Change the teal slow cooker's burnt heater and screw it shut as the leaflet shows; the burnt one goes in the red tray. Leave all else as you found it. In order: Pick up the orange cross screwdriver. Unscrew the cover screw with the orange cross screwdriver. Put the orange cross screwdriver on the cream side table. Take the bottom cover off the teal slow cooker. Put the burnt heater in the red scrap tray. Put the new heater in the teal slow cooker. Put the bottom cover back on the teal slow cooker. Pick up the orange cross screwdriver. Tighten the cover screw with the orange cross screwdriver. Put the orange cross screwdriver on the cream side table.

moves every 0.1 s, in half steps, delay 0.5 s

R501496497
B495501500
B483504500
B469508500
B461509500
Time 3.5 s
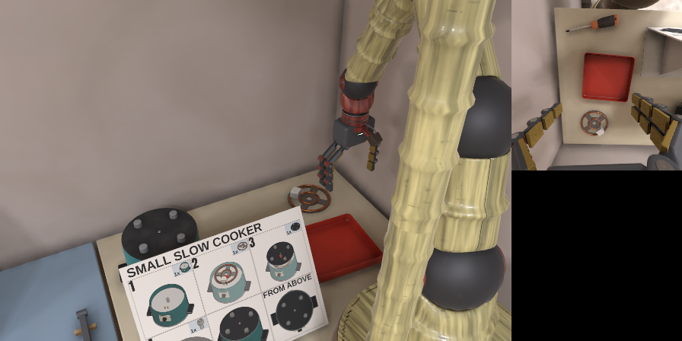C537 R554689493500600499412500452132e563542423

B464508500
B477505500
hold
R494508514
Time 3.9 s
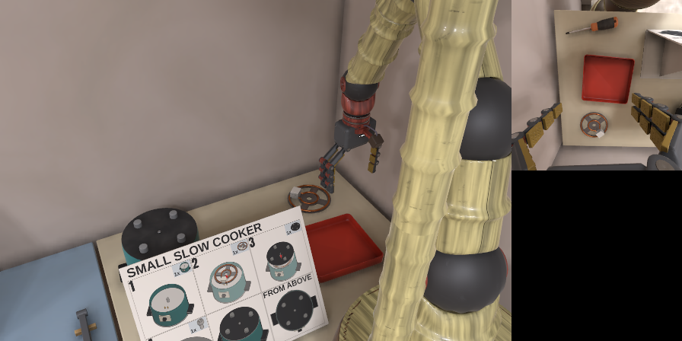C537 R555690490500600499412500452132e563542420

hold
hold
hold
hold
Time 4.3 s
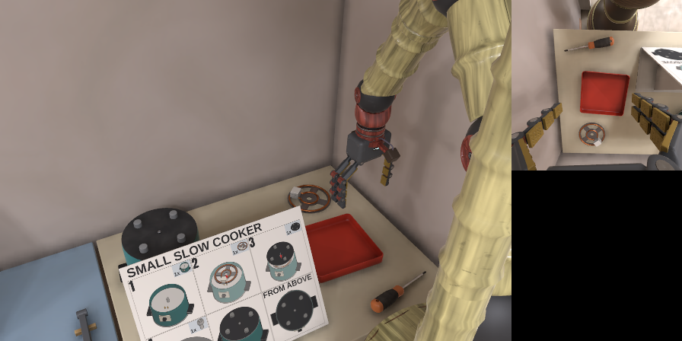C537 R559688475500600500412500452132e567542407

hold
hold
hold
hold
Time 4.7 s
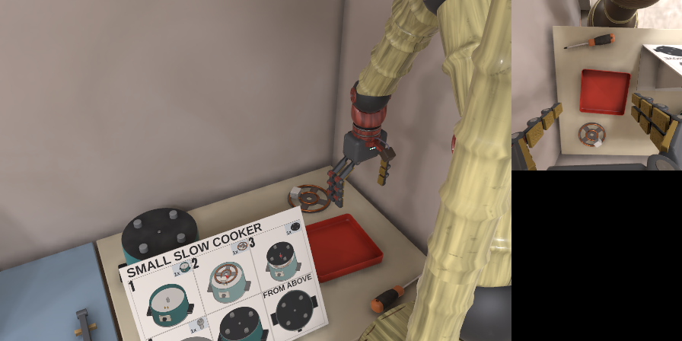C537 R558690478500600499412500452132e567543408

R510520466496472496460
R518544435488442490460
R523560417485418483460
R521556422485410479500
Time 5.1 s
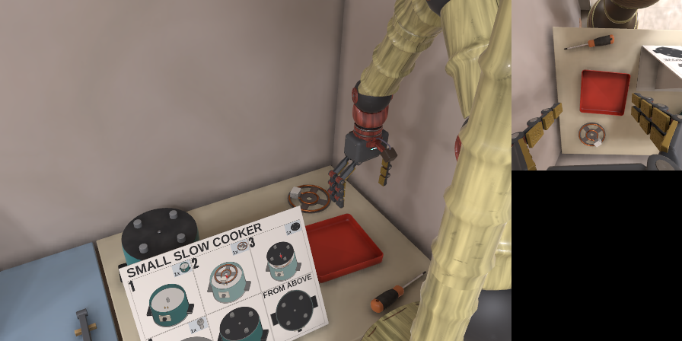C537 R558690477500600499412500452132e567543407

R522556424487406475460
R522552428491406473460
R521550431497406472460
R519548432501410475460
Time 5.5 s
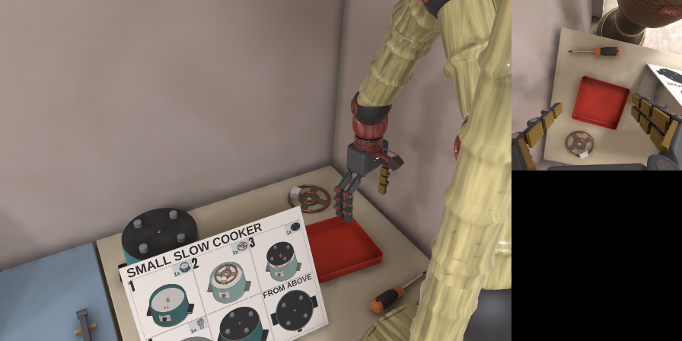C537 R560696469505600495428500431132e567544408

R518548435504416478460
R518546437507422478467
R515542441509434482500
R512536449510450488500
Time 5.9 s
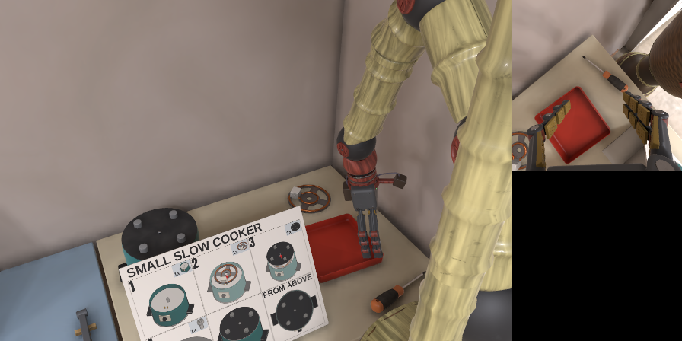C537 R565707455525597496487500401102e560547409

R510524466506470495500
R505510484
R502500499500496500500
hold
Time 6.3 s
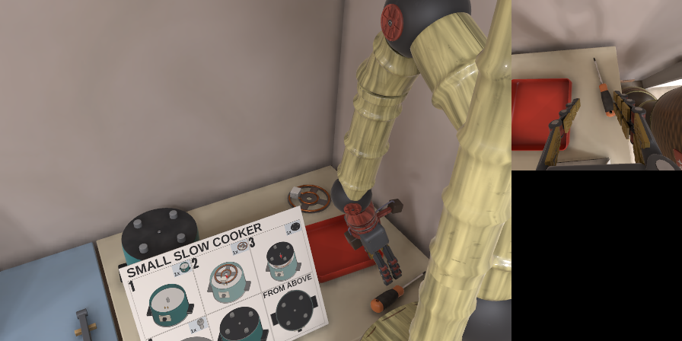C537 R568718441537591517544499410065e554553403

hold
hold
hold
hold
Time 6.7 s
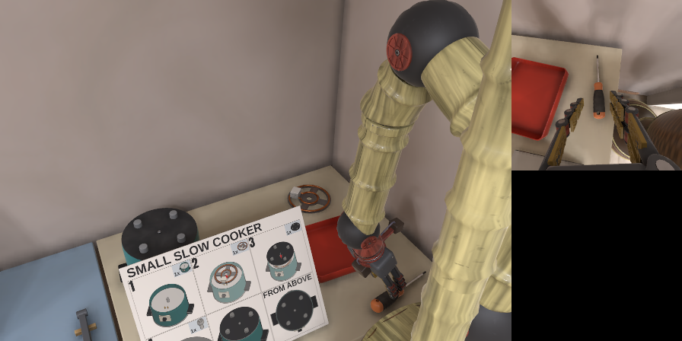C537 R569722435536589527560500420055e554559394

R504496498
hold
R504496498
hold
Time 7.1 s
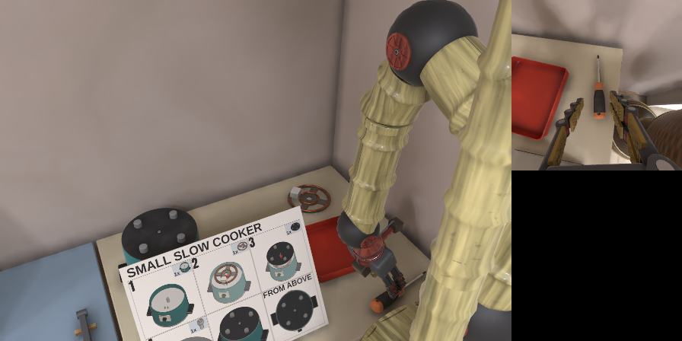C537 R569722436536589527561500421055e555559394

hold
R507518496500502500500
R511540495500504500500
R511554495
R505552497
R504548498
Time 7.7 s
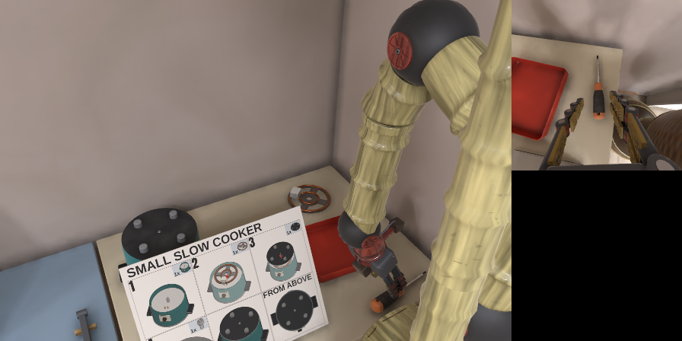C537 R570722435536589527561500420055e555559394

R501540497
R501522497
hold
hold
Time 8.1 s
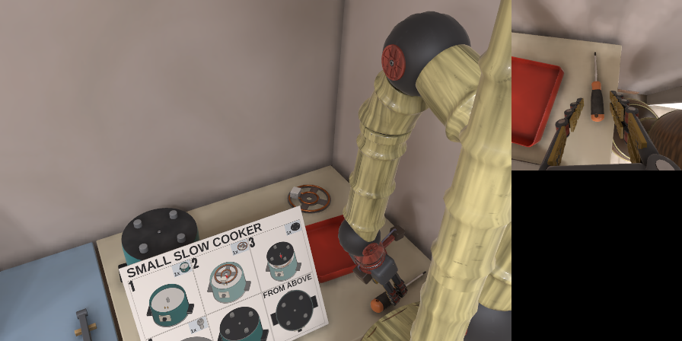C537 R571729435537589526559499419055e554565397

hold
R502498499500500500474
hold
hold
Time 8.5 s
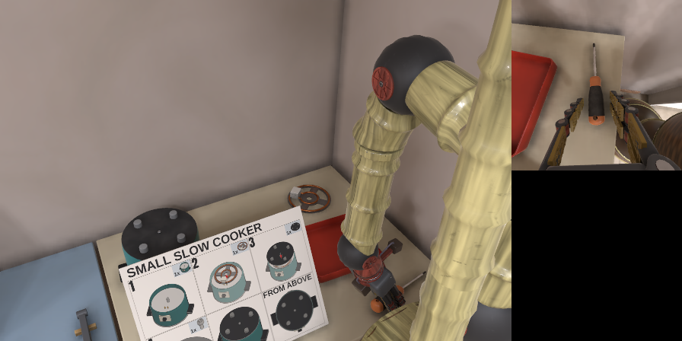C537 R571738435537589526559499419055e553573400

hold
hold
hold
hold
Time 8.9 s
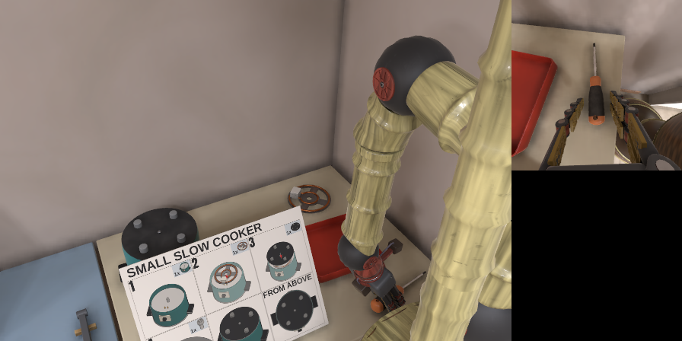C537 R571737435537589527559500419055e553573400

hold
R502496499
R500482504501506502500
R496466511499514503500
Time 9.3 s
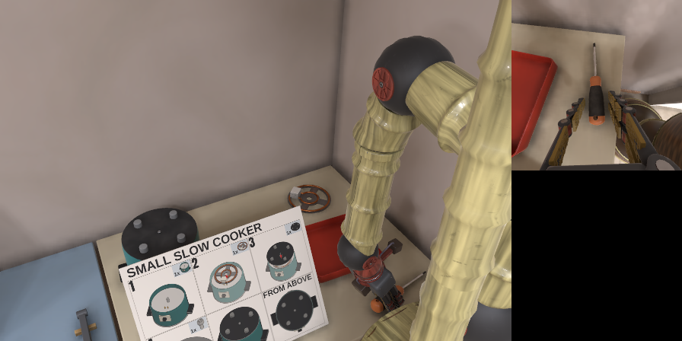C537 R571737435537589527559500419046e553573400

R492452520498520505500
R488448529495522507500
R480442548492526511500
R470438565491530513500
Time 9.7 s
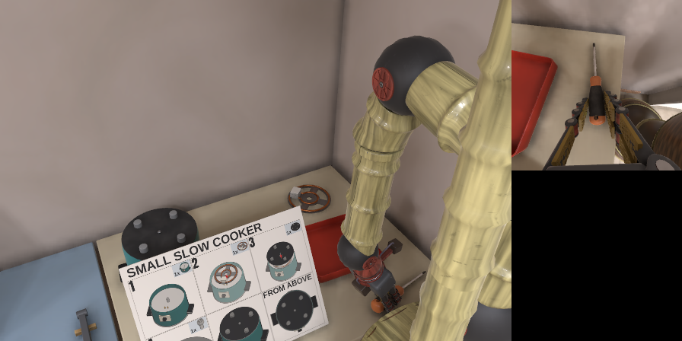C537 R571737435537589527559500419033e553573400

R458440582491532518500
R450444588491532522500
R445448591491528527500
R440450589492524529500
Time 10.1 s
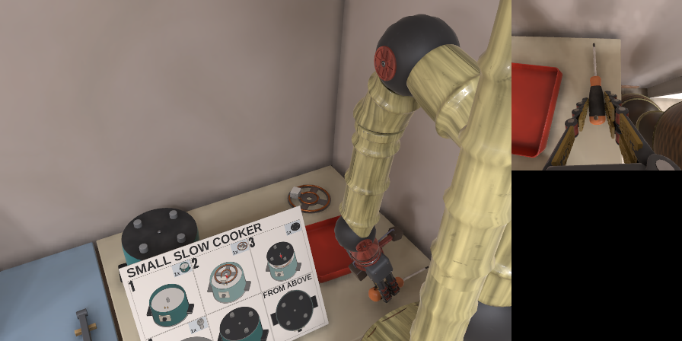C537 R569729438536591521549501413033e553565402

R434452587494522532500
R428454584495520534500
R424456581496518536500
R422456576496516536500
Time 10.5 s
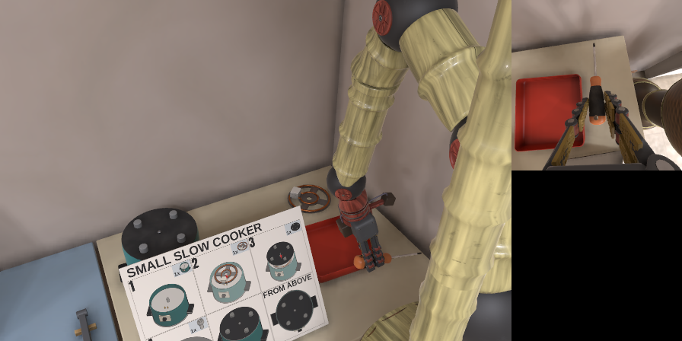C537 R561718454528596508529500404033e554553413

R418454573497516538500
R415454568500516540500
R411456563501514542500
R407460556502512544500
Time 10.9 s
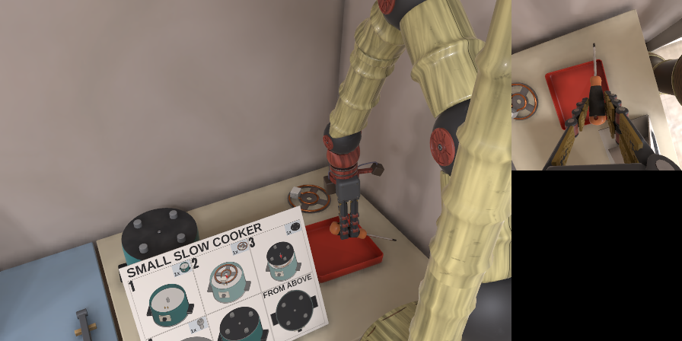C537 R549708472509600501513500401033e557550418

R403464552501512547500
R401470548502512548500
R405482542503510550500
R410496534505508549500
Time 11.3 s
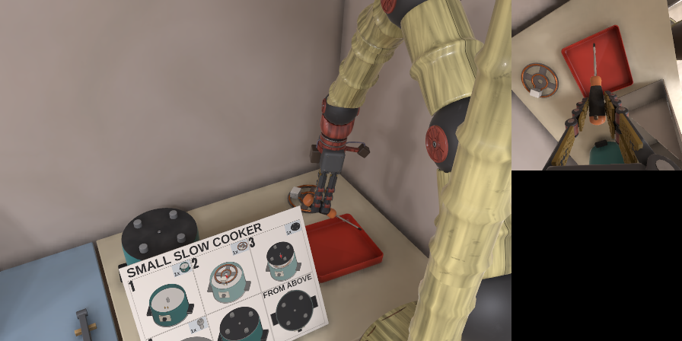C537 R532700487484599499501499400033e558551422

R428512525505506545500
R446526516505504536500
R465534511505502527500
R479538504504502521500
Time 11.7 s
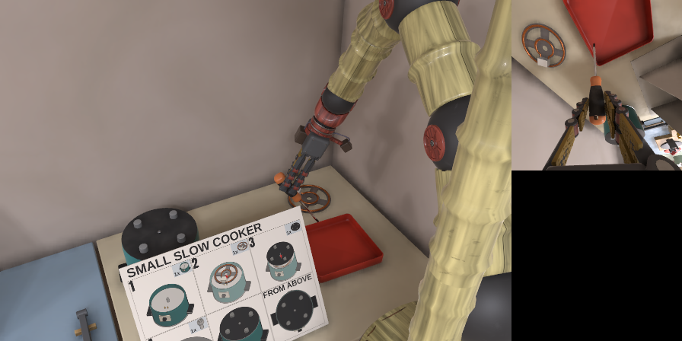C537 R513694499455589503493499400033e559555426

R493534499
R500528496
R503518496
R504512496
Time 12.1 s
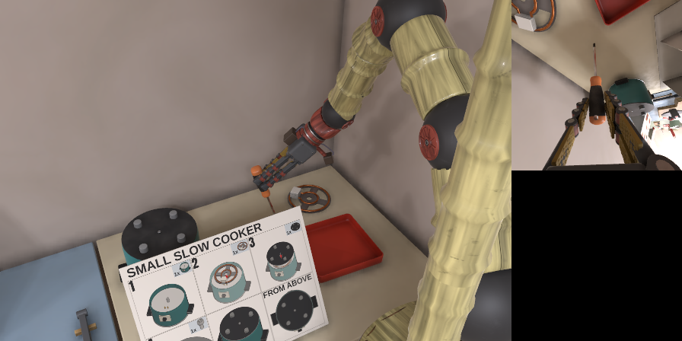C537 R498696505432573507489500401033e558565433

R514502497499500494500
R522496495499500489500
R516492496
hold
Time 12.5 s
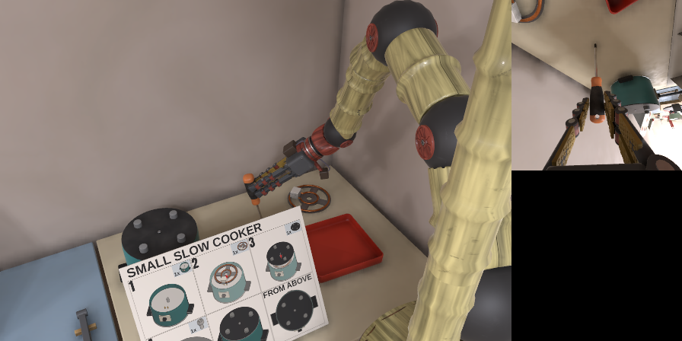C537 R495703506425566509488500401030e558572438

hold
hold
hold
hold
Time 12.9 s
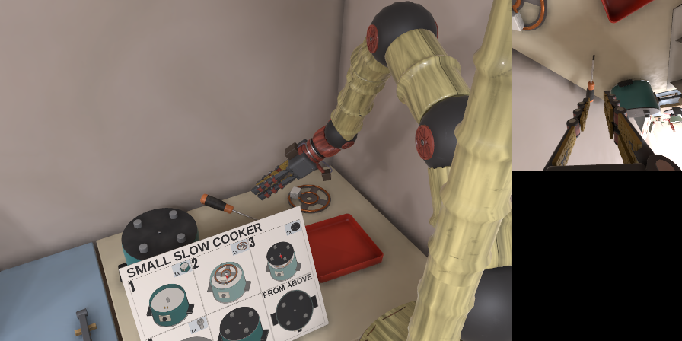C537 R498705506428569509488500401029e559572438

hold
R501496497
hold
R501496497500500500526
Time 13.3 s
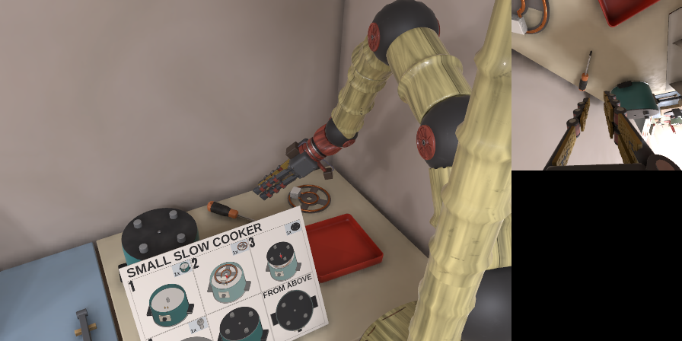C537 R498705506429570509488500401029e559572438

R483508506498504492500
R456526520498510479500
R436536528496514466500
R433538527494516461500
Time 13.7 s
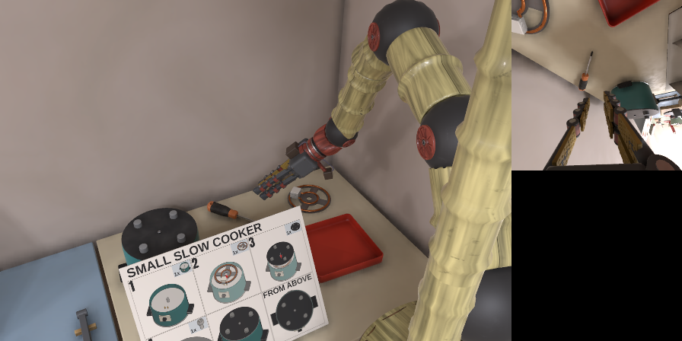C537 R498705506429570509488500401029e559572438

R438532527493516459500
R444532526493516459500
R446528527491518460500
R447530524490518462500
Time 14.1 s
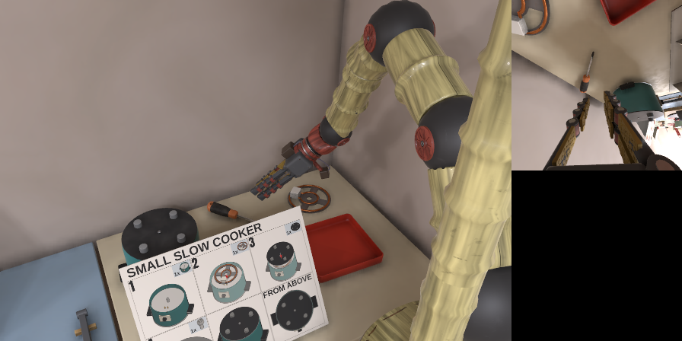C537 R495707508433574510485500401033e555573438

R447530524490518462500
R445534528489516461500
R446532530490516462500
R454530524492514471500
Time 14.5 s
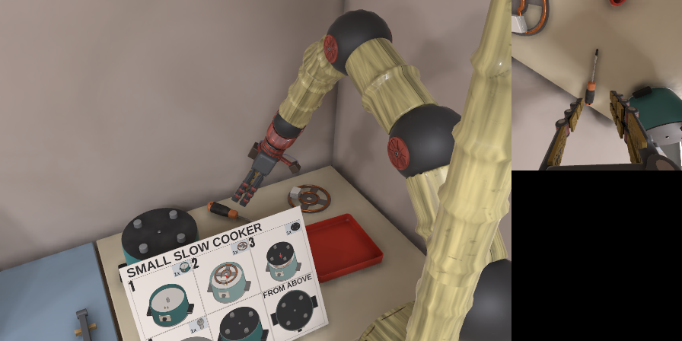C537 R482715514457590510475499403055e539577439

R467520514495510482500
R485506505
R498496501
R504494498
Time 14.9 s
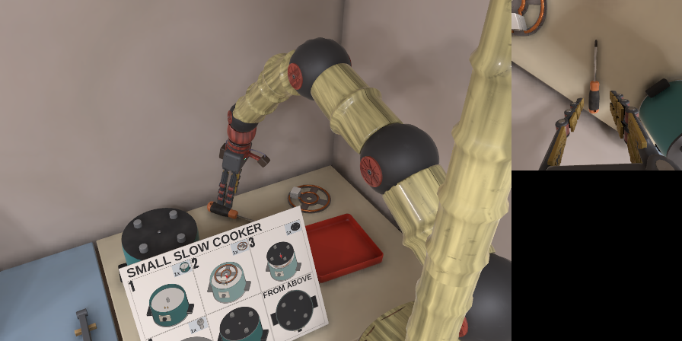C537 R471722520483598505464499407055e524591442

R504498498500500500500
hold
hold
R502512499502500504500
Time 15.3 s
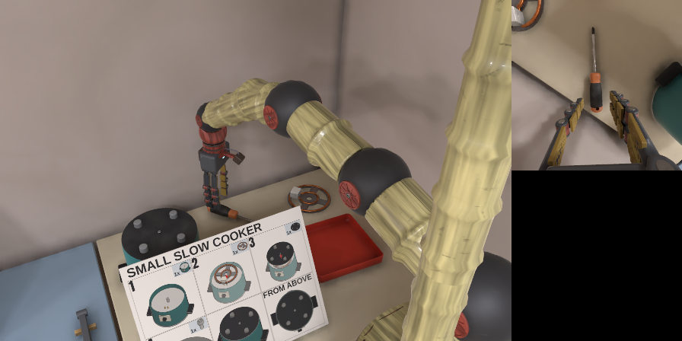C537 R463728525499600500457500410055e515609444

R503528501504500507500
R504538500
R503536501502500504500
R502532499
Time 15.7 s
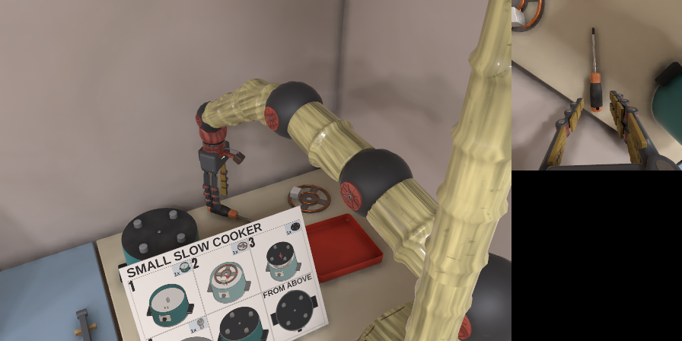C537 R463727525499600501457500410055e515610444

R504526498
R505512497
hold
R504496498
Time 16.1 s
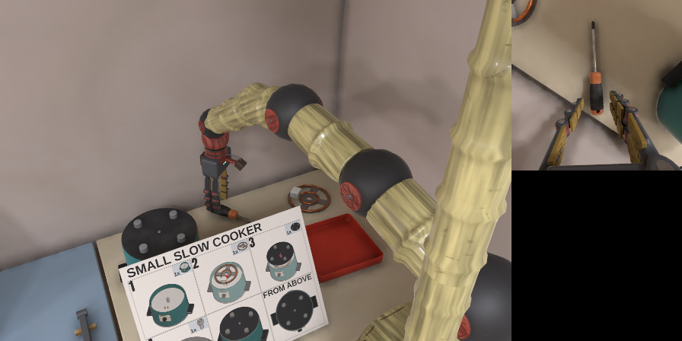C537 R463733525496600502457500410055e515612445

hold
R502498499500500500474
hold
R503496496
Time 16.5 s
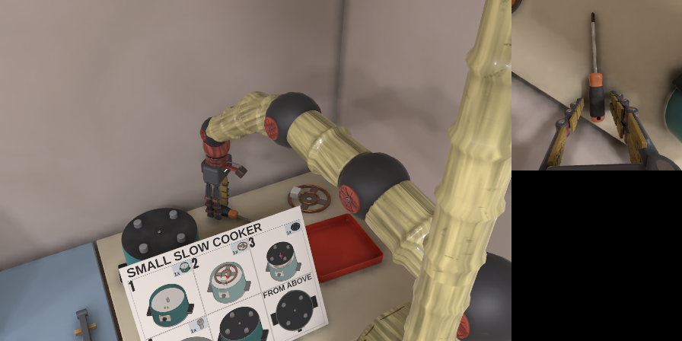C537 R463739525496600502457500410055e515616445

hold
hold
hold
hold
